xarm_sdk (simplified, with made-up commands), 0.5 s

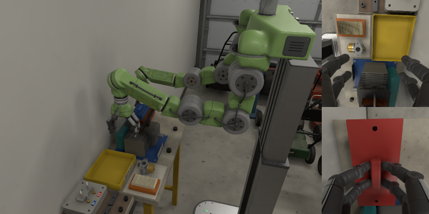R 620 -240 935, 0 0 -100, -100 0 0, 17, tips 18 -15 147, 18 17 147, -18 17 147, -18 -15 146. L 551 217 1108, 0 0 -100, 100 1 0, 94, tips 18 55 147, 18 -55 147, -18 -55 147, -18 56 147. Base. Camera 156 1040 1771, 23 -83 -51, -96 -27 0
right.set_servo_cartesian([619.6, -240.2, 935.4, 179.8, 0.0, -89.9])
right.set_gripper_position(112)
right.move_thumb(18.2, -15.2, 146.9)
right.move_index(18.4, 17.4, 146.7)
right.move_middle(-18.4, 17.2, 146.7)
right.move_ring(-18.4, -15.4, 146.5)
left.set_servo_cartesian([551.5, 217.4, 1108.3, -179.7, 0.0, 90.5])
left.set_gripper_position(636)
left.move_thumb(18.2, 55.1, 146.8)
left.move_index(18.4, -55.3, 146.5)
left.move_middle(-18.4, -54.7, 147.1)
left.move_ring(-18.4, 55.6, 147.1)
base.move(0.0, 0.0, 0.0)

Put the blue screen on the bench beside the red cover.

right.set_servo_cartesian([617.4, -231.5, 984.2, 179.8, 0.0, -89.9])
right.set_gripper_position(220)
right.move_thumb(18.2, -24.2, 146.9)
right.move_index(18.4, 24.7, 146.2)
right.move_middle(-18.4, 25.2, 146.7)
right.move_ring(-18.4, -24.4, 146.5)
left.set_servo_cartesian([551.7, 217.2, 1108.3, -179.7, 0.0, 90.5])
left.set_gripper_position(637)
left.move_thumb(18.3, 55.2, 146.8)
left.move_index(18.4, -55.9, 147.2)
left.move_middle(-18.4, -55.1, 147.1)
left.move_ring(-18.4, 56.0, 147.0)
base.move(0.1, -0.2, 0.0)
